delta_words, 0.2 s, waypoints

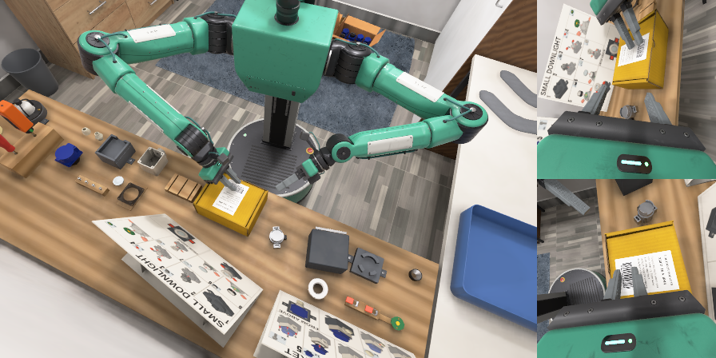R -72 856 436, 55 80 -25, -41 1 -91, 19. L 82 816 414, -78 51 -36, 26 79 55, 70. Base. Camera 964, 4 88 47, 100 -5 0

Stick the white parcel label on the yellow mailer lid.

R left 28 up 31 away 8 tipaway 0 open 11 L up 1 away 1 tipaway 0 B500500500
